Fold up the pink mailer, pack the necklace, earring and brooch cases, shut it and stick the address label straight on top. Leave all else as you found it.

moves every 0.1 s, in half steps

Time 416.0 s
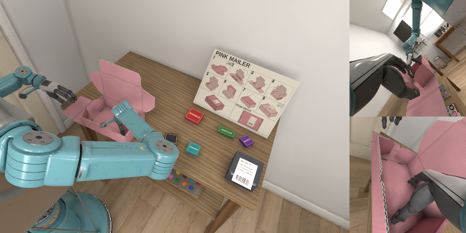C550 R450703407500600500466500594096t515487623i521604625m504606625e499637326 L389688423565574482431567526062t515492624i521415625m504414625e297669387

R498524499 L481522486462492493500t500501500i500499500m500499500
R498522499 L481520486464492494500t500505500i500495500m500495500
R501524498 L483518487464490494500
R501530498 L486518485464488494500
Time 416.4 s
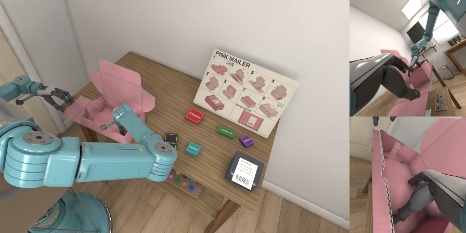C550 R450705407500600503466497594096t515487623i521604625m504605624e498638325 L386692419570563468434575502069t515495624i521411625m504411625e297671382

R501536496m500502501 L490516485466486496500
R502538494 L494514484468484497500
Rt500504501m500505501 L494512484467482499500
Rt500505502m500506502 L495512482465480498500
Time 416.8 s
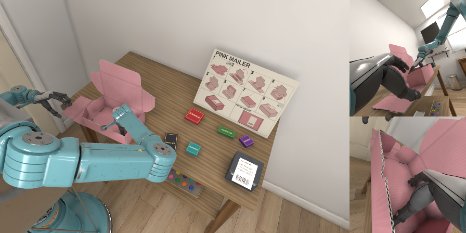C550 R450705408500600504466496594096t515484622i521604625m504603624e498639325 L384694415576553462437574476072t515496624i521410625m504410625e296672373

Rt500506502m500507502 L497510482465480498500
Rt500507503m500508502 L497510482465482498500
L495510482467482499500
Rt500507503m500509501 L494512484467482499500
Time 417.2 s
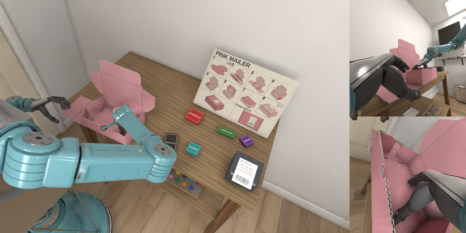C550 R450705408500600505466495594096t515485622i521604625m504603625e498639325 L383696411582542462443565450072t515496624i521410625m504410625e294672363

Rt500508503m500510501 L495512482465482498500
Rm500510500 L495512482465482498500
Rm499511500 L497512482467482499500
Rt500508502 L497510482467482499500
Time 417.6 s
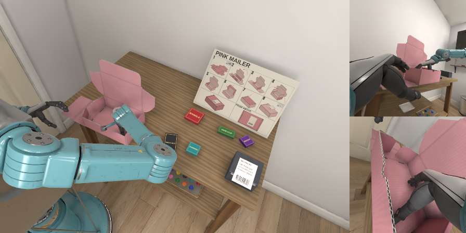C550 R450705407500600505466495594096t515486622i521604625m505604626e498639325 L381697406588532464452551428072t515497624i521410625m504410625e293671352

Rm499511499 L495510482465482498500
Rm499512499 L494512484465484498500
R501538496490500499500t500509503 L496514486465488500500
R502538494 L495518488466496503500
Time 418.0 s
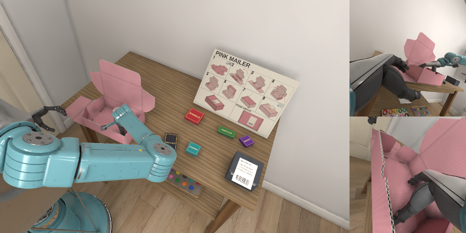C550 R450705408500600504466497594096t515485622i521604625m504611625e498639326 L380699402592522468462531413072t515497624i521410625m504410625e292669344

Rt501511503m500504500 L495522490466504503500e477490514
Rt501511503m500501500 L495526494464510502500e476492533
Ri501502499m500497501 L495526496466512503500e478494539
Rt501512504m500495502 L496518501477510501500e485498529
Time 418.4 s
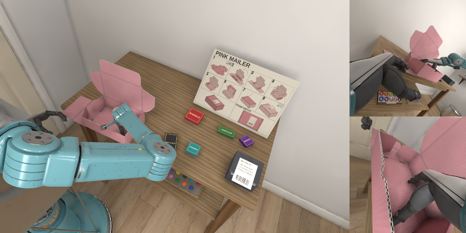C550 R450706408500600502466498594096t515485622i521604625m504616623e497639326 L379704400590514458457508410072t515497624i521410625m504410625e288667349

Rt501513504i501503499m500492503 L499508502489504501500
Rm500491503 L501502502
Rt502514504m500489503
Ri501503499m500487503
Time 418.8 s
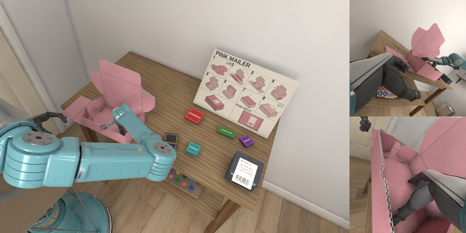C550 R450706408500600503466498594096t515486622i521606624m504616623e498639326 L378704400589512456455503411072t515497624i521410625m504410625e287667351

Rt502515504m501485503
Rm501483504
Rt502516505m501482504 L503502503
Rt502517505i500499500m501480504
Rt502518505m501479504
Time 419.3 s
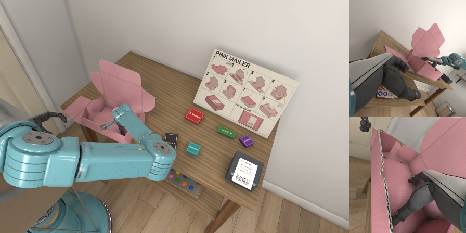C550 R450706408500600503466497594096t515485622i522607624m504615623e498639326 L378705400589512456455504411072t515497624i521410625m504410625e287668351

Rt502518505m501477504
Rt502519505i499499500m501476504
Rt502520505i499499501m501475504 L508494509501502502500t500502500i500498500m500498500
Rm501474503 L521476527507502506500
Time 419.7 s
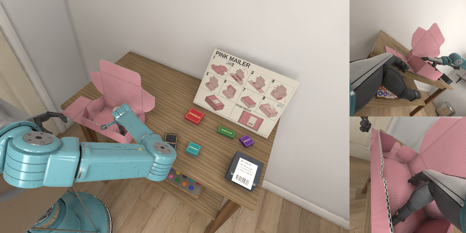C550 R450706408500600503466497594096t515485622i521606624m504612624e498639326 L379704400589513455455504411072t515497624i521410625m504409625e287667351

Rt501521505m501474503 L535466544510504509500t500503500i500497500m500497500
Rm501474503 L546472549510504509500
L550484550510504507500t500502500i500498500m500498500
L554492549508504507500
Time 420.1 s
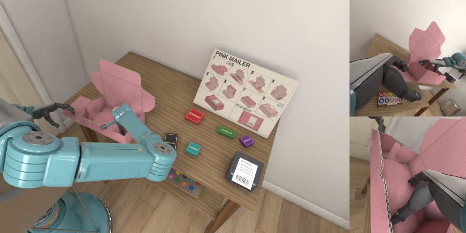C550 R450705408500600504466496594096t515487623i521606624m504605625e498639326 L387699409586521454452508413078t515500624i521407625m504407625e287669363

L556496550508504509500t500502500i500498500m500498500
L556498550508504509500
L556498552508504507500t501502500i500498500m500498500
Rt501519504m500482503 L556498550508504507500e537502567
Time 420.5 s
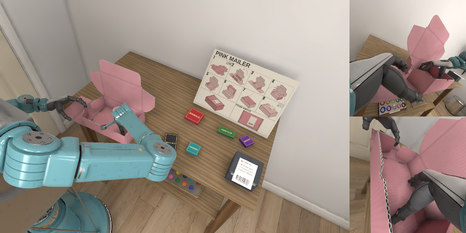C550 R450705408500600504466496594096t515488623i521606624m504604625e498639326 L399698419583528453448510415082t515502624i521405625m504405625e295671376

Rm500483503 L555498541508504507500t500503500i500497500m500497500
L547500518i500497500
Rm500484503 L542500498t500504500i500496500m500496500
Rm501485502 L540502491t500503500i500497500m500496500
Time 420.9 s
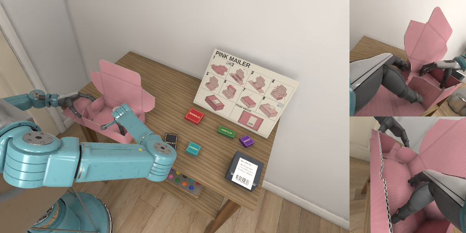C550 R450705408500600504466496594096t515488623i521606624m504603626e498639326 L409698424582532452446512416089t515505624i521401625m504402625e301671385

L543502490t500503500i500497500m500496500
Rt501517504m501486502 L546502486t500503500i500497500m500497500
L547502482t500503500i500496499m500497500
Rm500487502 L553502476t501503499
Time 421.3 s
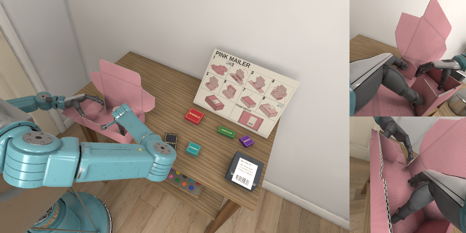C550 R450705408500600504466496594096t515489623i521606624m504603626e498639326 L418698421582533452447512416096t514510624i521397625m504398625e306673386

Rm500488502 L554502472t502502500i501497499m500498500
Rm500489502 L549502475
L536502483t502503499i500498499m501498499
Rt501516503m501489502 L519502491m501498500
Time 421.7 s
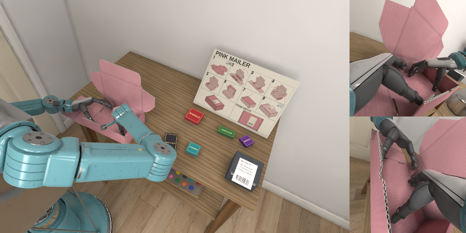C550 R450705408500600504466496594096t515489623i521606624m504604626e498639326 L427698416582533453447512416096t515509624i522395625m504396625e312674387

Rt501515503m501490502 L507502496t502504499
Lt502505499i500498500m500498500
Rt501515503m500491502 Lt502505498
Lt502506498
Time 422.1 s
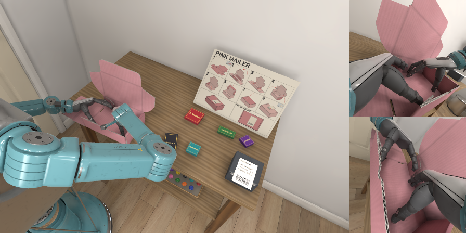C550 R450705408500600504466496594096t515489623i521606624m504604625e498639326 L428697415582533453447512416096t515509624i521397625m504395625e312674387

Rt501514503m500492502
hold
Rm500493502 Lt503506498
hold
Rt501513503m500494502 Lt503505498
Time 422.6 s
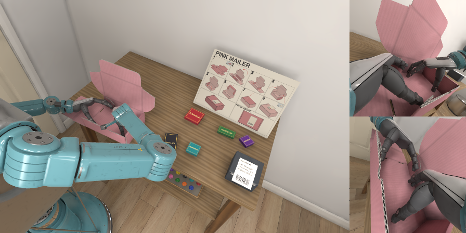C550 R450705408500600504466497594096t515489623i521606624m504604625e498639326 L428697415582533453447512416096t515509623i521396625m504395625e312674387

Lt504505498
Lt503504498m500500499
Rt501512503m500495503 Lt500504498
L488504507t503500500i500502501m500503500
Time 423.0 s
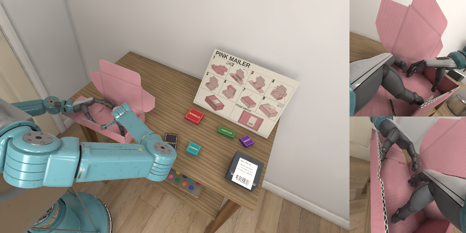C550 R450705408500600503466497594096t515489623i521606624m504604625e498639326 L428697415582533453447512416096t515509623i521396625m504395625e312674387

Rm500496503 L455504524t499498500m500503500
Rm500496502 L424502538t503498502i500504500m500504500
Rt501510502m500496502 L412496539t499496503i500503501m500501501e439482495
Rm500497501 L412496524498500499500t500489503i500507502m500503501
